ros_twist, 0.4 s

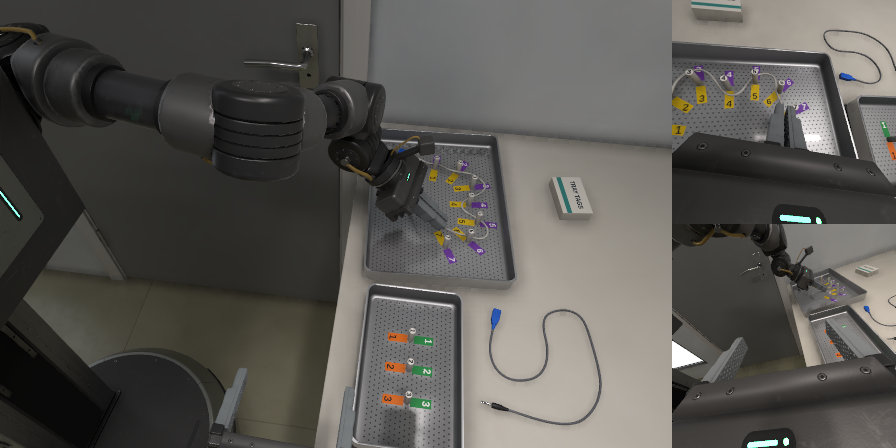R 534 -41 203, -10 96 -28, 99 8 -6, 110. L 668 361 52, 75 -8 -65, -10 -100 0, 3. Camera 630 -228 773, -15 59 -79, 97 24 0

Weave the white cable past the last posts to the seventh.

right_twist: {linear: {x: 0.000, y: 0.000, z: 0.000}, angular: {x: 0.00, y: 0.00, z: 0.00}}
right_gripper: {position: 0.110}
left_twist: {linear: {x: 0.042, y: -0.079, z: 0.009}, angular: {x: 0.00, y: 0.00, z: 0.23}}
left_gripper: {position: 0.006}
